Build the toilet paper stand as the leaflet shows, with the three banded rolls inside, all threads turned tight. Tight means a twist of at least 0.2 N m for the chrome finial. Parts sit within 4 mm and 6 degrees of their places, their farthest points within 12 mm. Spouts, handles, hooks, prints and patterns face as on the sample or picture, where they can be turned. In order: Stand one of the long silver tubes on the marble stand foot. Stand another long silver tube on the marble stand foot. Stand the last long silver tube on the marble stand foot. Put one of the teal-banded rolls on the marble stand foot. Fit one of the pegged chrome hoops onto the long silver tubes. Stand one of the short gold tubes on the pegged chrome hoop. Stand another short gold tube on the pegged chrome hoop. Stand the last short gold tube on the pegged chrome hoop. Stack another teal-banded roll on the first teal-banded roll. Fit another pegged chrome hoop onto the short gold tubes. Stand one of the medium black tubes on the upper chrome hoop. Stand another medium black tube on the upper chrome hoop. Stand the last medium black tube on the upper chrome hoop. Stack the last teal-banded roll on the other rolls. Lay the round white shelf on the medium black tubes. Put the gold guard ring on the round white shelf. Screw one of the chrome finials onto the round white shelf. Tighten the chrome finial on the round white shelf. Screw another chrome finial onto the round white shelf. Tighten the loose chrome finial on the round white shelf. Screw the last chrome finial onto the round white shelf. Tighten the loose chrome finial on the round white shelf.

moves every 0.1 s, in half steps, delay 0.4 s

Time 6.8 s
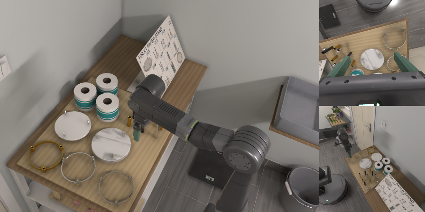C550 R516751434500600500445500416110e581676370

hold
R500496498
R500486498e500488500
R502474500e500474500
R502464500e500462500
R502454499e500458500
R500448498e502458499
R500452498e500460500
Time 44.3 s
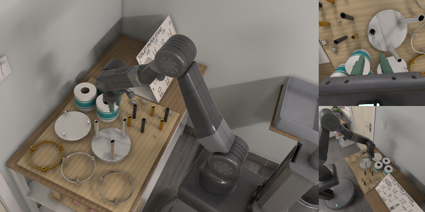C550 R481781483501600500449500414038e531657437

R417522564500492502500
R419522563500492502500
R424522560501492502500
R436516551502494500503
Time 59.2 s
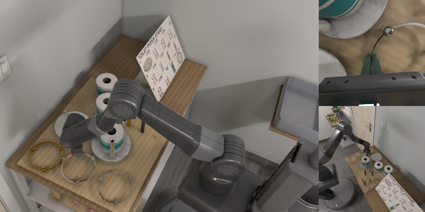C550 R446823445500600500512500401002e497691420

R502484500
R502466500
R502440499
R504420501
R503406503
R507400506
R514400512
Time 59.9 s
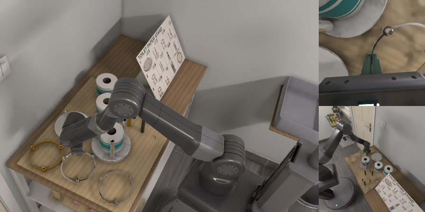C550 R446821445500600500512500401002e498688420

R523406522
R537416536
R548430549
R559448562500498500500
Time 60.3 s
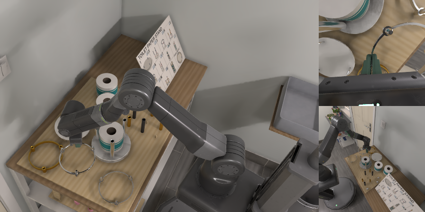C550 R447801445500600500512500401002e506676419

R566466569
R570482570
R570494570500498500500
R566500567
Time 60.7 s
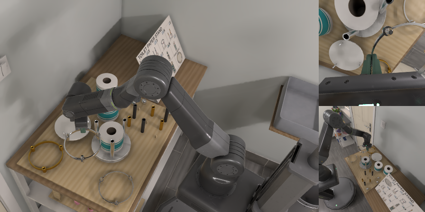C550 R454783453500600500512500401002e517664421

R557500561
R543500545
R530500528
R516500512
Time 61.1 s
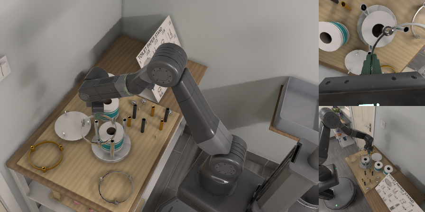C550 R468778468500600500514500401002e526658429

R506498501
hold
hold
hold
